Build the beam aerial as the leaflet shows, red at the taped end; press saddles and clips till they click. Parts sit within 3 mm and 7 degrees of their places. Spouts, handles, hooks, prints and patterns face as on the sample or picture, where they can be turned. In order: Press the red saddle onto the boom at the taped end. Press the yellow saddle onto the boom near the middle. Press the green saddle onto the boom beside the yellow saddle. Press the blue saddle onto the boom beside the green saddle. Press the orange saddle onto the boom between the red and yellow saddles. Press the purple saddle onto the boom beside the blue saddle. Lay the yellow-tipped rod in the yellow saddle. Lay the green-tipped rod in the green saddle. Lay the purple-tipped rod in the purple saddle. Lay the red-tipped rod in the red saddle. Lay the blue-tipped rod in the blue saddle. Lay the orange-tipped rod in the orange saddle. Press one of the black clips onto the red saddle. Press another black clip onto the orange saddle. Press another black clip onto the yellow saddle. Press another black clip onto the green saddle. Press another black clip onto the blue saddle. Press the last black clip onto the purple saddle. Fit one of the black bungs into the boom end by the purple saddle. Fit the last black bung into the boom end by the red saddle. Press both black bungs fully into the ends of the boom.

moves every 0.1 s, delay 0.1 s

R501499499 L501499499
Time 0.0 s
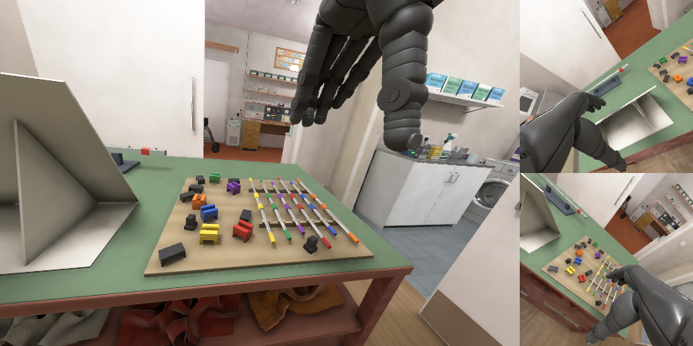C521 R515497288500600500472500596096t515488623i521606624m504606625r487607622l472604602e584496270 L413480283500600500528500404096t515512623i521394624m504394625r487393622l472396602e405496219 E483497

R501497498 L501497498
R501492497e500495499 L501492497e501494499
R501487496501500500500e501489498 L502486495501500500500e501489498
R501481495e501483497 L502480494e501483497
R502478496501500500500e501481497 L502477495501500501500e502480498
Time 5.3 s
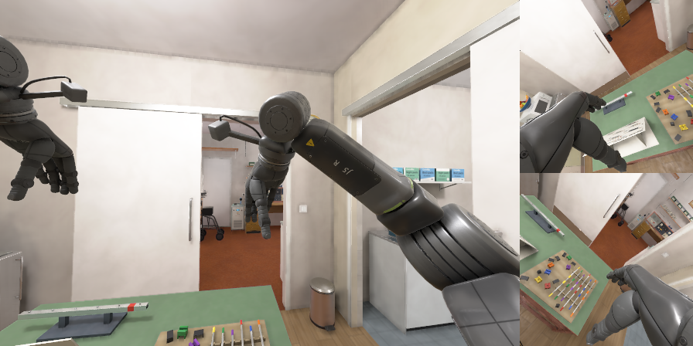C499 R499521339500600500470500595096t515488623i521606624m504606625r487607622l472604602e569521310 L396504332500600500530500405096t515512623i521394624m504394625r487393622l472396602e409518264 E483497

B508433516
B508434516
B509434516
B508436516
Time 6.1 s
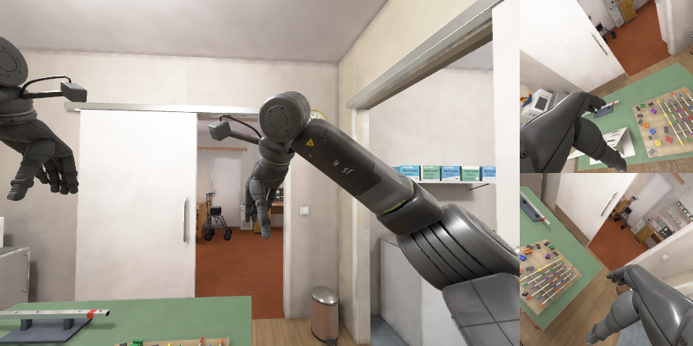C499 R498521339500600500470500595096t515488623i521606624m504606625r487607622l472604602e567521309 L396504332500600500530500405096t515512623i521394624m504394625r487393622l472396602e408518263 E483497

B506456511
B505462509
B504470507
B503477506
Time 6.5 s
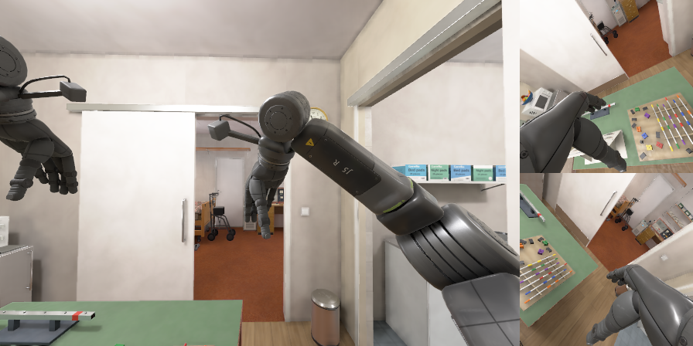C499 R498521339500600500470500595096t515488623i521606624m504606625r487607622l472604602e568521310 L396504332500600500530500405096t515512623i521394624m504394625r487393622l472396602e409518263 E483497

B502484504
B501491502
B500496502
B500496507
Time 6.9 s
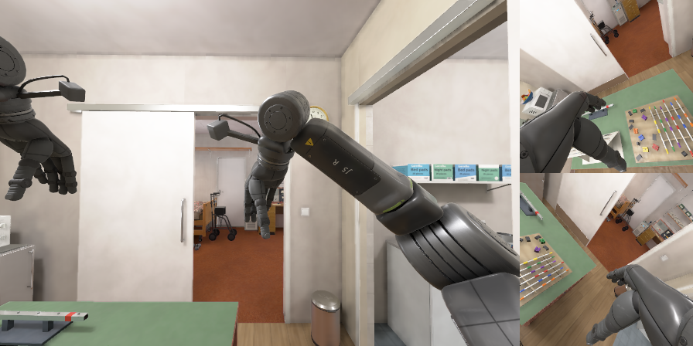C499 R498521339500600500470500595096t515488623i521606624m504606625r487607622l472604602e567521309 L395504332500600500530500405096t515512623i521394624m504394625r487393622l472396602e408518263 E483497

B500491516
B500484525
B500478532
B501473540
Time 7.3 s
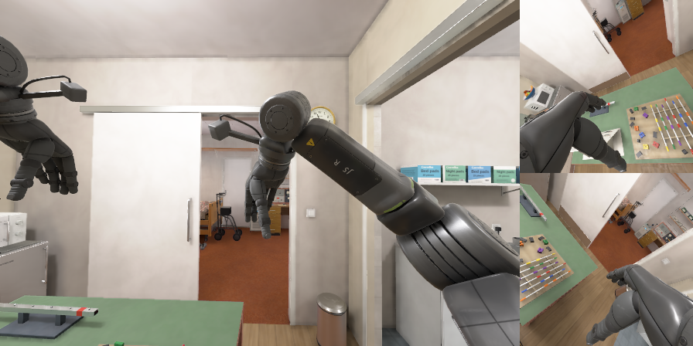C499 R499521339500600500470500595096t515488623i521606624m504606625r487607622l472604602e569521310 L396505332501600500530500405096t515512623i521394624m504394625r487393622l472396602e410518264 E483497

B501469547
B502465554
B502461560
B503458567
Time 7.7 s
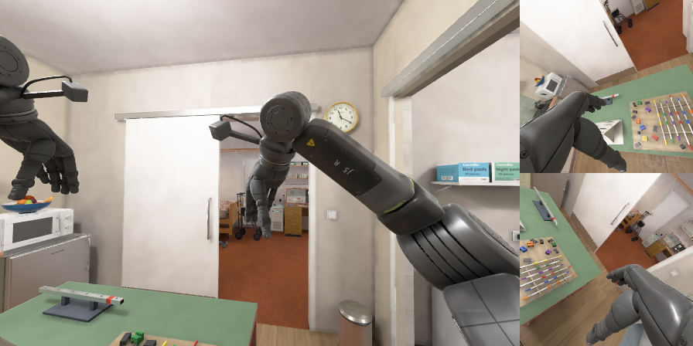C499 R498521339500600500470500595096t515488623i521606624m504606625r487607622l472604602e568521312 L396504332500600500530500405096t515512623i521394624m504394625r487393622l472396602e410518262 E483497

B503455571
B503451576
B503449578
B504448581
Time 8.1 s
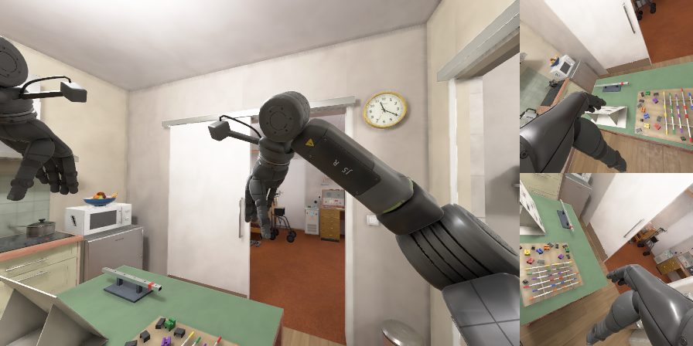C499 R498521339500600500470500595096t515488623i521606624m504606625r487607622l472604602e568521312 L396505332500600500530500405096t515512623i521394624m504394625r487393622l472396602e411518262 E483497

B505447583
B505445585
B504446584
B504446585
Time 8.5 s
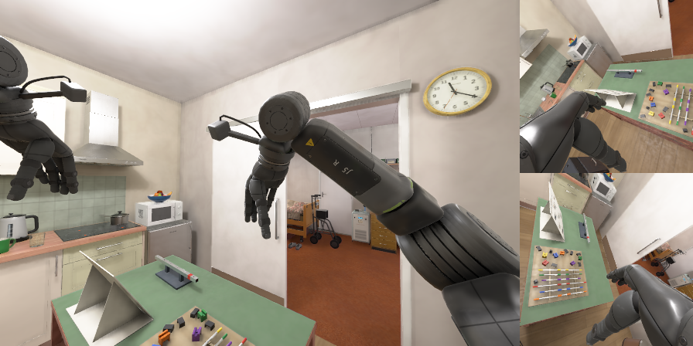C499 R498521339500600500470500595096t515488623i521606624m504606625r487607622l472604602e568521310 L396504332500600500530500405096t515512623i521394624m504394625r487393622l472396602e409518263 E483497

B504447583
B504448580
B503451576
B503453573
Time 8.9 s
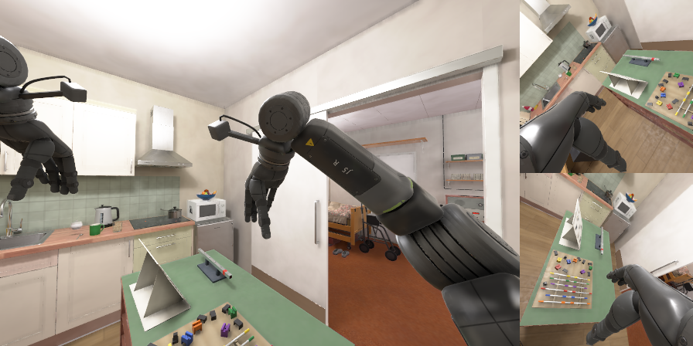C499 R498521339500600500470500595096t515488623i521606624m504606625r487607622l472604602e567521310 L396504332500600500530500405096t515512623i521394624m504394625r487393622l472396602e408518263 E483497

B503456569
B503459564
B502464556
B501467551
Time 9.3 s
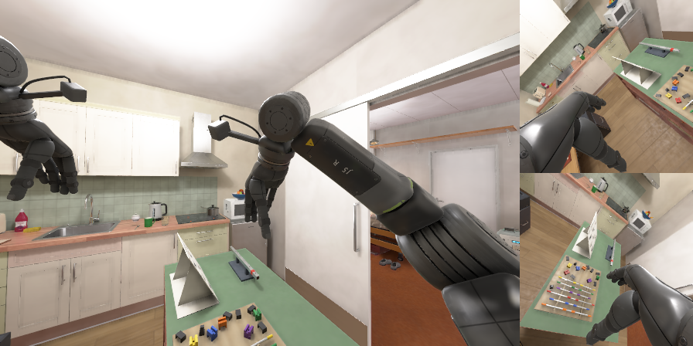C499 R498521339500600500470500595096t515488623i521606624m504606625r487607622l472604602e567521309 L396504332500600500530500405096t515512623i521394624m504394625r487393622l472396602e408518263 E483497

B501472544
B501477536
B501482527
B500487520
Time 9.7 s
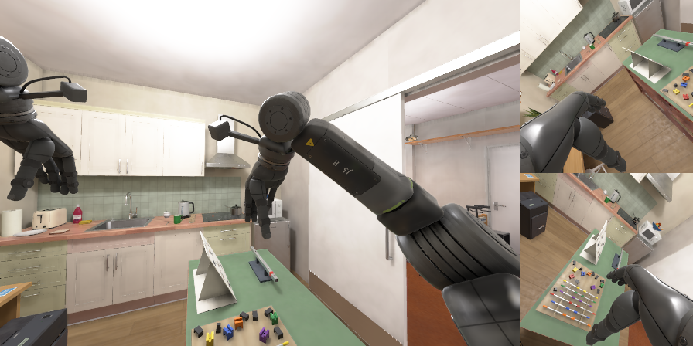C499 R498521339500600500470500595096t515488623i521606624m504606625r487607622l472604602e567521309 L396504332500600500530500405096t515512623i521394624m504394625r487393622l472396602e408518263 E483497

B500493511
hold
hold
hold
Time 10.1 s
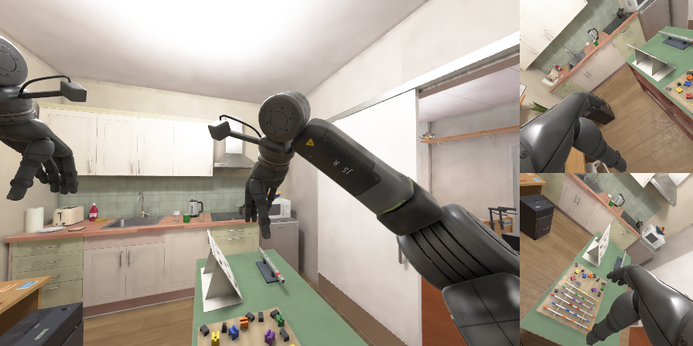C499 R498521339500600500470500595096t515488623i521606624m504606625r487607622l472604602e568521309 L396504332500600500530500405096t515512623i521394624m504394625r487393622l472396602e408518263 E483497

hold
hold
hold
hold
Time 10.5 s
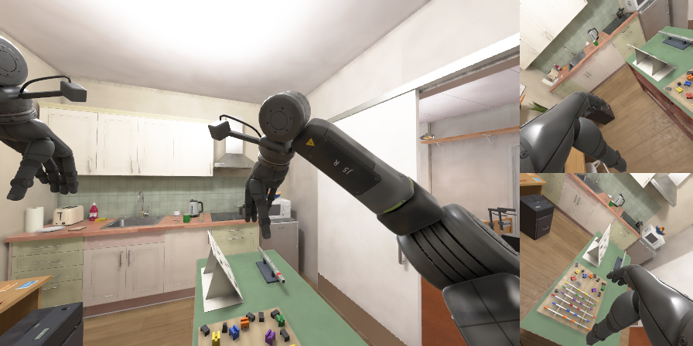C499 R498521339500600500470500595096t515488623i521606624m504606625r487607622l472604602e568521309 L396504332500600500530500405096t515512623i521394624m504394625r487393622l472396602e409518263 E483497

B500496500
B500489500
B500482501
B500476501
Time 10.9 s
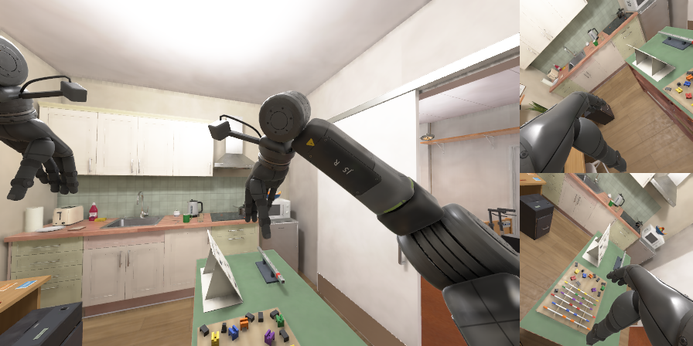C499 R499521339501600500470500595096t515488623i521606624m504606625r487607622l472604602e570521310 L396505332501600500530500405096t515512623i521394624m504394625r487393622l472396602e410518264 E483497

B500470501
B500464501
B500459501
B501454501
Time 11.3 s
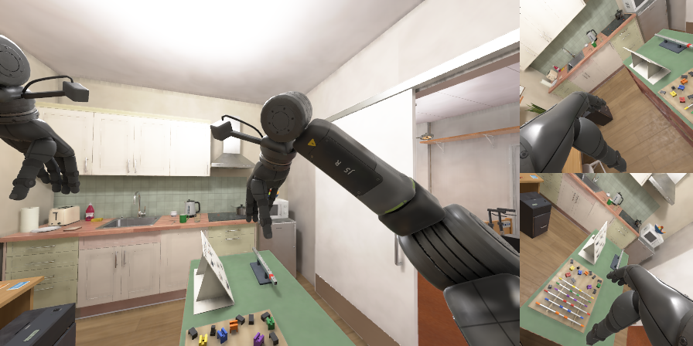C499 R499521339500600500470500595096t515488623i521606624m504606625r487607622l472604602e569521309 L396504332500600500530500405096t515512623i521394624m504394625r487393622l472396602e409518263 E483497

B501450501
B500446502
B500442502
B500439502
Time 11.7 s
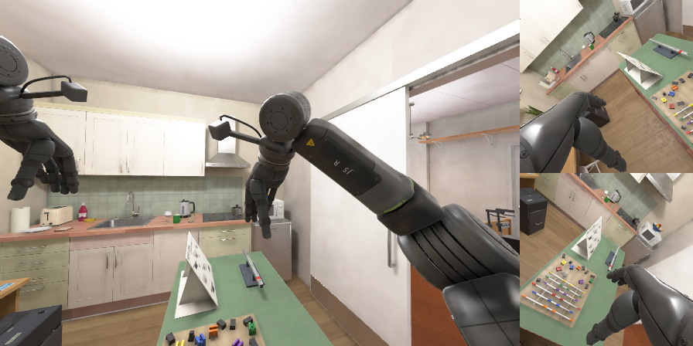C499 R498521339500600500470500595096t515488623i521606624m504606625r487607622l472604602e572521310 L396505332500600500530500405096t515512623i521394624m504394625r487393622l472396602e412518264 E483497

B501435501
B501433502
B501432502
B500432502
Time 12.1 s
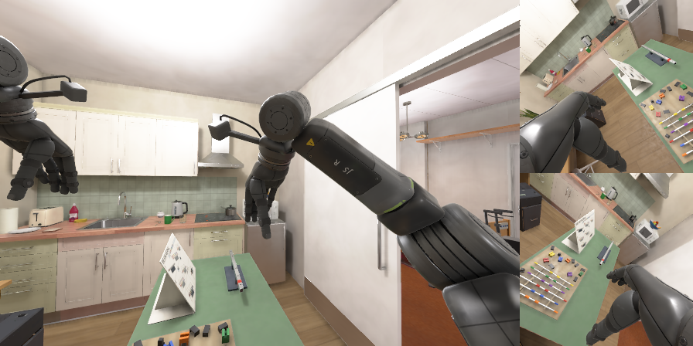C499 R498521339500600500470500595096t515488623i521606624m504606625r487607622l472604602e572521311 L396504332500600500530500405096t515512623i521394624m504394625r487393622l472396602e412518264 E483497

B500432502
B500432502
B501432502
B501434501
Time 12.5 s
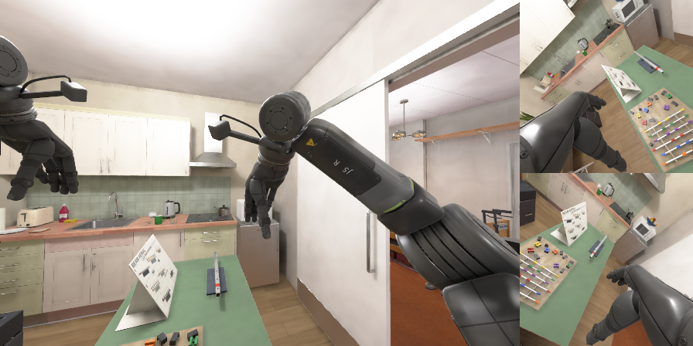C499 R498521339500600500470500595096t515488623i521606624m504606625r487607622l472604602e568521309 L396504332500600500530500405096t515512623i521394624m504394625r487393622l472396602e408518263 E483497

B501436502
B500439502
B500443502
B500447501
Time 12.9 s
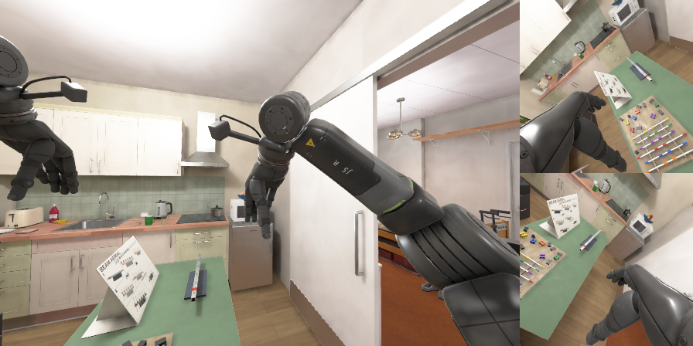C499 R498521339500600500470500595096t515488623i521606624m504606625r487607622l472604602e567521309 L396504332500600500530500405096t515512623i521394624m504394625r487393622l472396602e408518263 E483497

B500450501
B500456501
B500460501
B501467501
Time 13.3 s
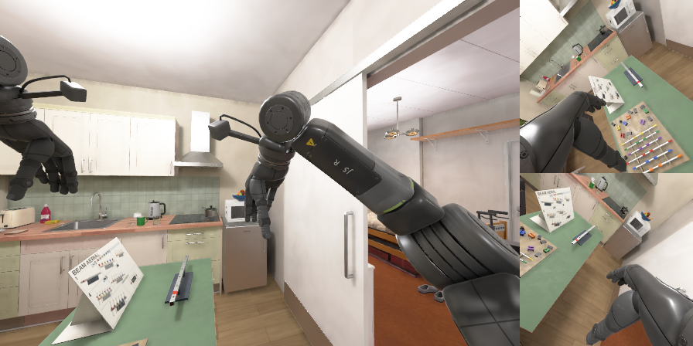C499 R498521339500600500470500595096t515488623i521606624m504606625r487607622l472604602e569521310 L396504332500600500530500405096t515512623i521394624m504394625r487393622l472396602e410518264 E483497

B501472501
B500478501
B500485501
B500491500
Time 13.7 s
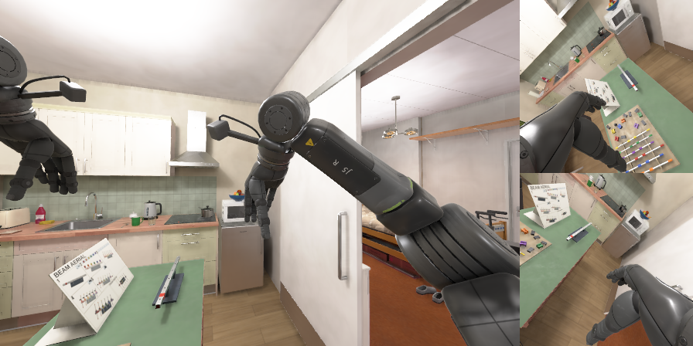C499 R498521339500600500470500595096t515488623i521606624m504606625r487607622l472604602e567521309 L396504332500600500530500405096t515512623i521394624m504394625r487393622l472396602e408518263 E483497

B500495501
B500495505
B501489513
B502480523
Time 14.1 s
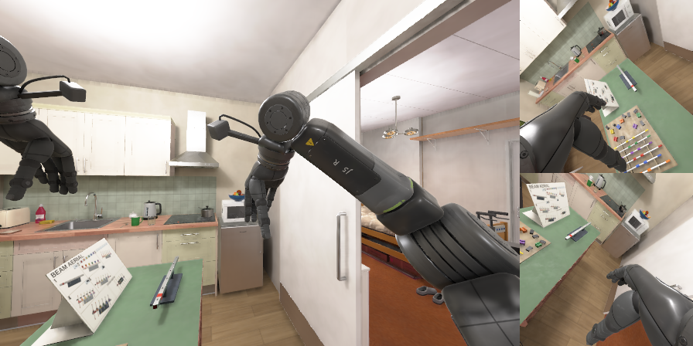C499 R498521339500600500470500595096t515488623i521606624m504606625r487607622l472604602e569521310 L396505332500600500530500405096t515512623i521394624m504394625r487393622l472396602e410518263 E483497

B503471531
B504463539
B506457546
B507452553
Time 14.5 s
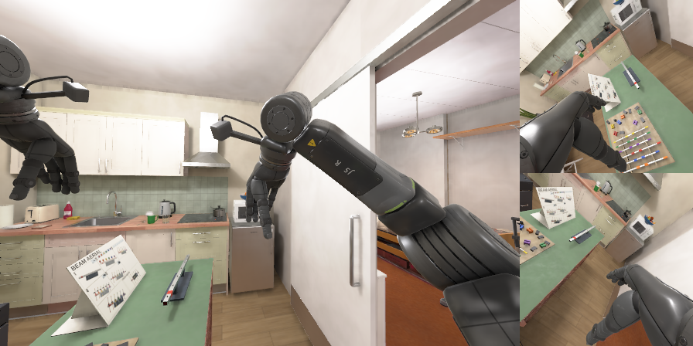C499 R499521339500600500470500595096t515488623i521606624m504606625r487607622l472604602e569521310 L397504332500600500530500405096t515512623i521394624m504394625r487393622l472396602e410518264 E483497

B507447558
B508443563
B509439567
B510437570
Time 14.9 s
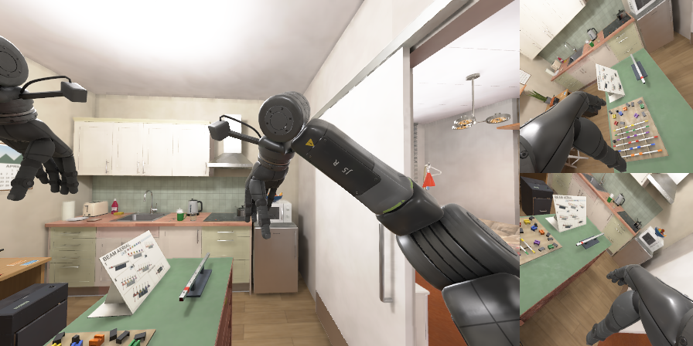C499 R498521339500600500470500595096t515488623i521606624m504606625r487607622l472604602e569521313 L396505332500600500530500405096t515512623i521394624m504394625r487393622l472396602e411518263 E483497

B510435571
B510435572
B510435572
B510436571
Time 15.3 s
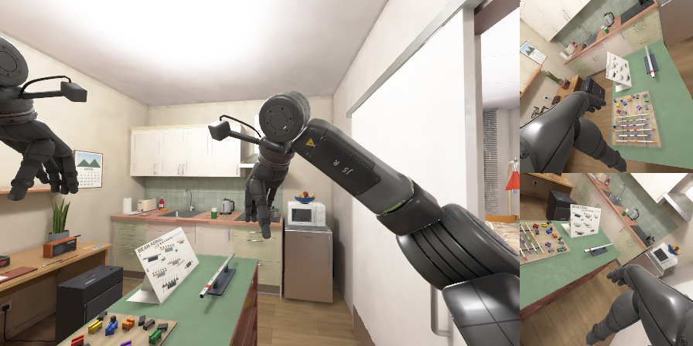C499 R498521339500600500470500595096t515488623i521606624m504606625r487607622l472604602e568521310 L396504332500600500530500405096t515512623i521394624m504394625r487393622l472396602e408518264 E483497

B509440567
B508442564
B507446560
B507451554
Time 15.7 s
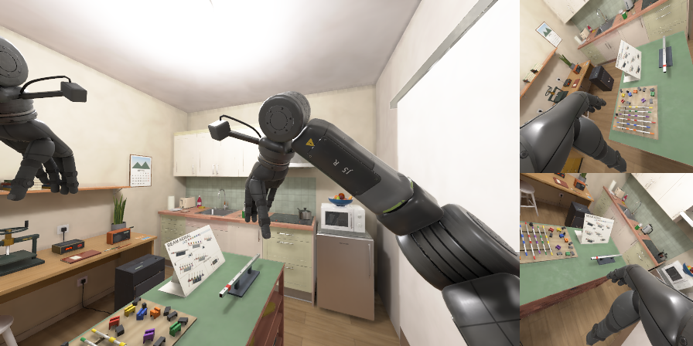C499 R498521339500600500470500595096t515488623i521606624m504606625r487607622l472604602e567521309 L396504332500600500530500405096t515512623i521394624m504394625r487393622l472396602e408518263 E483497

B506457547
B505463541
B503470532
B502477525
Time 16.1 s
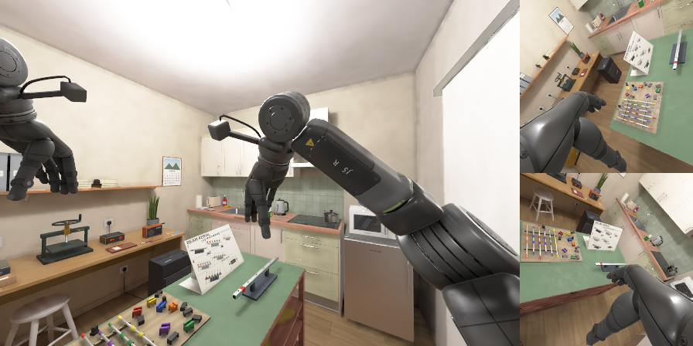C499 R498521339500600500470500595096t515488623i521606624m504606625r487607622l472604602e567521310 L396504332500600500530500405096t515512623i521394624m504394625r487393622l472396602e409518262 E483497

B501486516
B501494508
hold
hold
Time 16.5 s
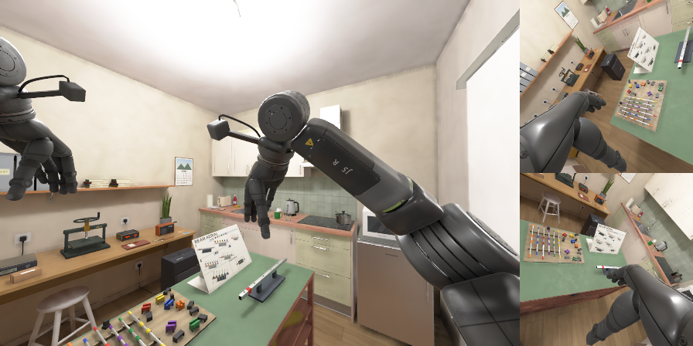C499 R498521339500600500470500595096t515488623i521606624m504606625r487607622l472604602e567521309 L396504332500600500530500405096t515512623i521394624m504394625r487393622l472396602e408518263 E483497

hold
hold
hold
hold
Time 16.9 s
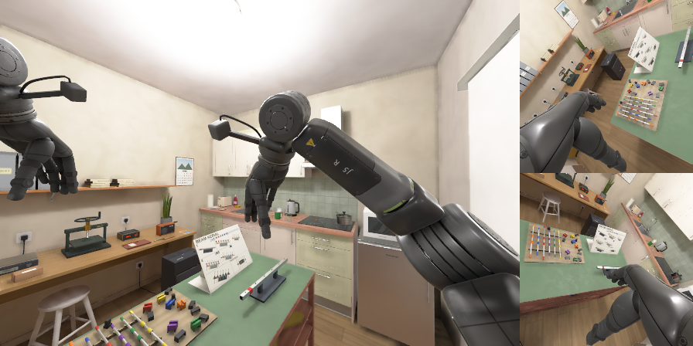C499 R498521339500600500470500595096t515488623i521606624m504606625r487607622l472604602e568521309 L396504332500600500530500405096t515512623i521394624m504394625r487393622l472396602e409518263 E483497

B503497500
B508492500
B513487500
B518483500
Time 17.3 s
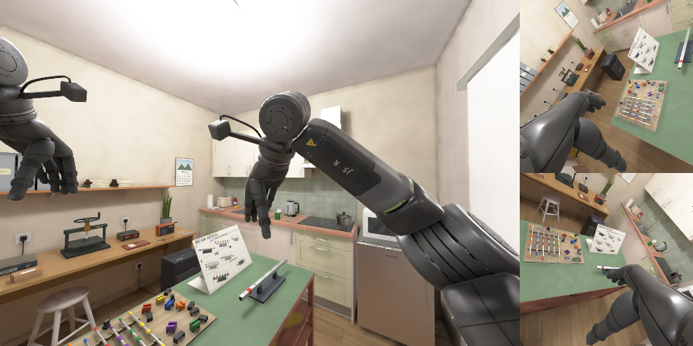C499 R498521339500600501470499595096t515488623i521606624m504606625r487607622l472604602e569521312 L396504332500600501530501405096t515512623i521394624m504394625r487393622l472396602e410518266 E483497

B522479501
B526474501
B530470500
B534466500
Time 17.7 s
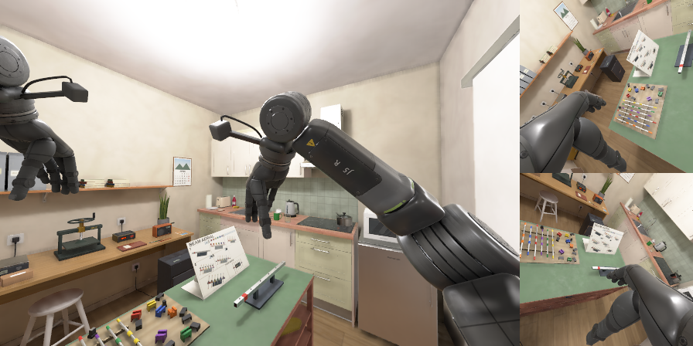C499 R499521339500600500470500595096t515488623i521606624m504606625r487607622l472604602e570521312 L396504332500600500530500405096t515512623i521394624m504394625r487393622l472396602e410518266 E483497

B537464501
B541460501
B544457500
B546454500
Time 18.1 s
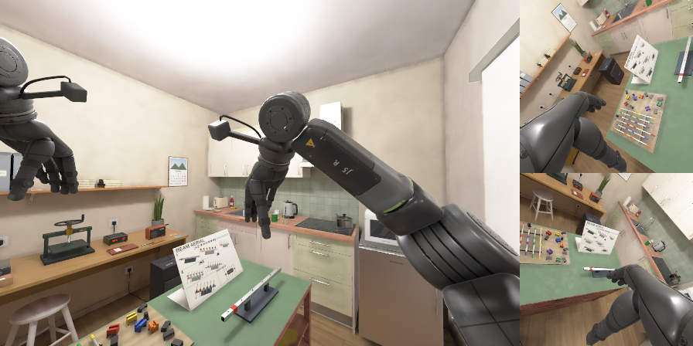C499 R498521339500600500470500595096t515488623i521606624m504606625r487607622l472604602e568521310 L396504332500600501530500405096t515512623i521394624m504394625r487393622l472396602e409518264 E483497

B548453501
B551451501
B552449501
B553448500
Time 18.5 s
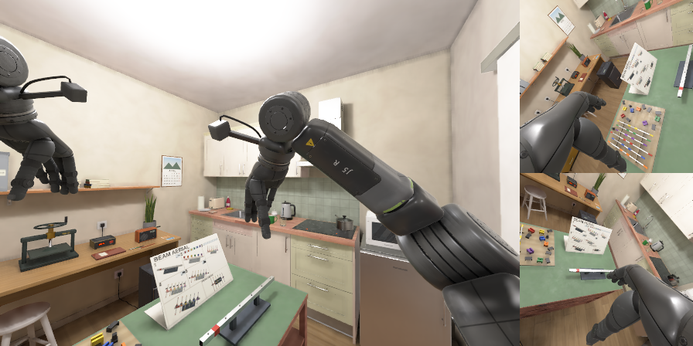C499 R498521339500600500470500595096t515488623i521606624m504606625r487607622l472604602e568521310 L396504332500600500530500405096t515512623i521394624m504394625r487393622l472396602e409518264 E483497

B553448501
B554447501
B553448501
B552449500
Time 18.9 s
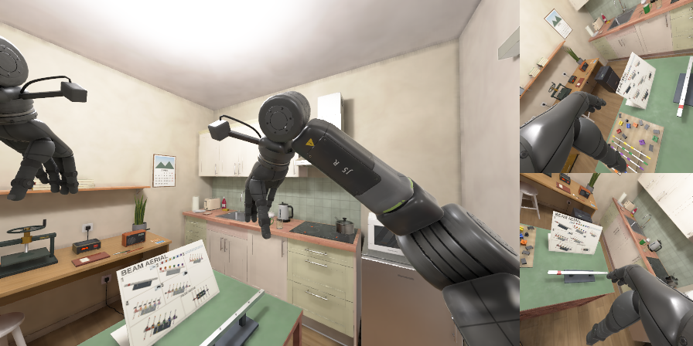C499 R498521339500600500470500595096t515488623i521606624m504606625r487607622l472604602e568521309 L396504332500600500530500405096t515512623i521394624m504394625r487393622l472396602e409518263 E483497

B552449500
B550451501
B548453501
B546455501
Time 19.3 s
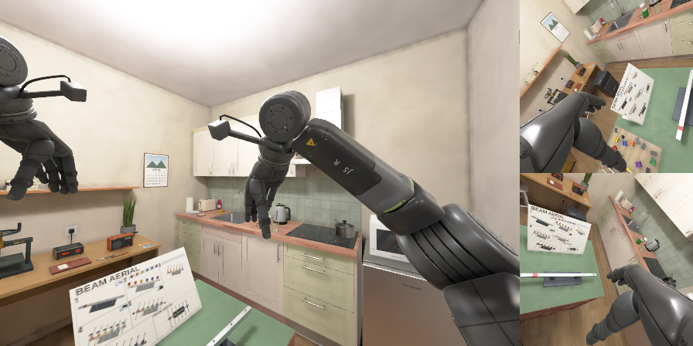C499 R498521339500600500470500595096t515488623i521606624m504606625r487607622l472604602e568521309 L396504332500600500530500405096t515512623i521394624m504394625r487393622l472396602e409518263 E483497

B543458500
B540460500
B537463500
B533467501
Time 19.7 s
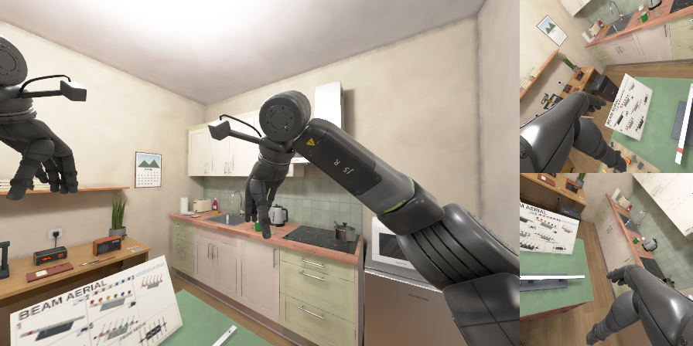C499 R498521339500600500470500595096t515488623i521606624m504606625r487607622l472604602e569521311 L396504332500600500530500405096t515512623i521394624m504394625r487393622l472396602e410518265 E483497

B530471501
B525475501
B521479500
B516484500
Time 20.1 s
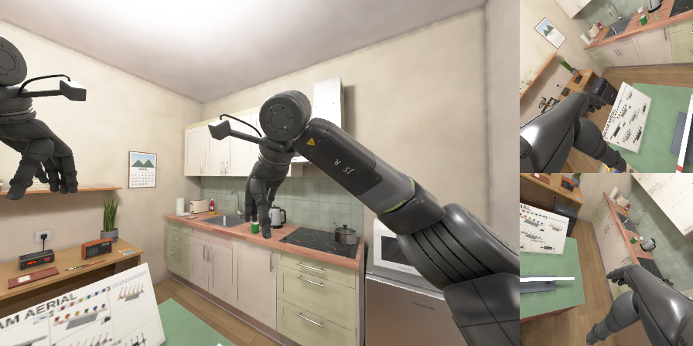C499 R498521339500600500470500595096t515488623i521606624m504606625r487607622l472604602e568521308 L396504332500600500530500405096t515512623i521394624m504394625r487393622l472396602e408518262 E483497

B512489500
B507493500
hold
hold
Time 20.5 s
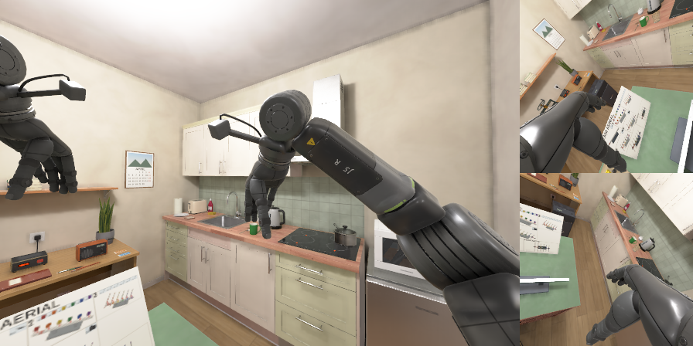C499 R498521338500600500470500595096t515488623i521606624m504606625r487607622l472604602e568521308 L396504332500600500530500405096t515512623i521394624m504394625r487393622l472396602e408518262 E483497

hold
E509506
E532523
E565546
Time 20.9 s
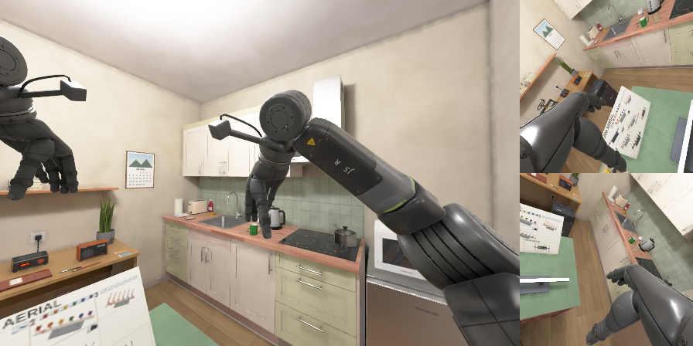C500 R503520339500600500473500596096t515488623i521606624m504606625r487607622l472604602e571520307 L400504336500600500527500404096t515512623i521394624m504394625r487393622l472396602e410517267 E485499

E598569
E624587
E637596
E635595
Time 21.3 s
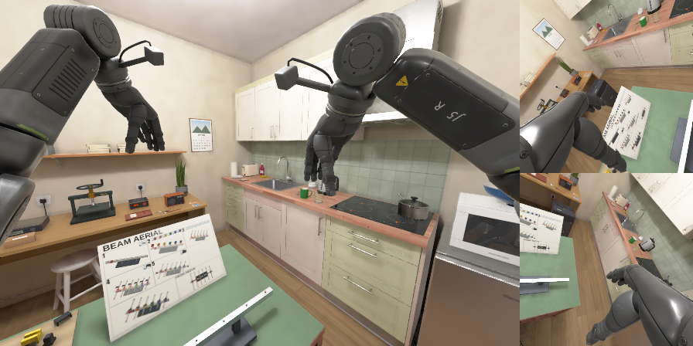C516 R545514330500600500512500599096t515488623i521606624m504606625r487607622l472604602e597513274 L449497366500600500488500401096t515512623i521394624m504394625r487393622l472396602e432510297 E507514

E619583
E590563
E554538
hold
